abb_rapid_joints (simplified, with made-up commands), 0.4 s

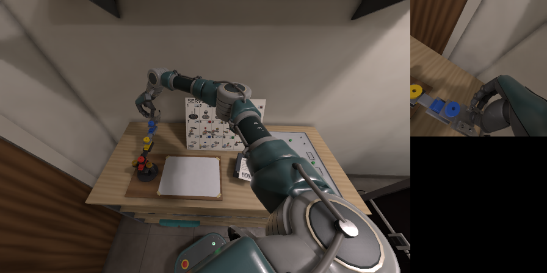R joints 84 23 -86 52 101 -54 -30, 725 -50 222, 1 -1 -100, 60 80 0, 9, tips 16 33 124, 25 57 126, 6 57 126, -10 43 55, -22 42 50. Torso joints 768. Base. Head -29 50. Camera 123 -40 685, 56 -31 -77, -49 -87 0
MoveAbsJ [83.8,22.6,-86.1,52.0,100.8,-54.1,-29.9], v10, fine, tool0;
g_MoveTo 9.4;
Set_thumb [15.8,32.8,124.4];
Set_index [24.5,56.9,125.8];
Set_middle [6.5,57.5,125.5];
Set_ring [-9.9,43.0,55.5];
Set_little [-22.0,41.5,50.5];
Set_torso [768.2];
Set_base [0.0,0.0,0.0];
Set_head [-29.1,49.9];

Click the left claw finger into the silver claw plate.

MoveAbsJ [83.5,22.6,-86.1,52.0,100.7,-53.8,-30.0], v10, fine, tool0;
g_MoveTo 0.0;
Set_thumb [17.4,45.6,120.5];
Set_index [22.7,50.2,123.5];
Set_middle [6.2,51.9,123.3];
Set_ring [-10.0,43.2,55.3];
Set_little [-21.7,41.5,50.4];
Set_head [-29.0,50.0];
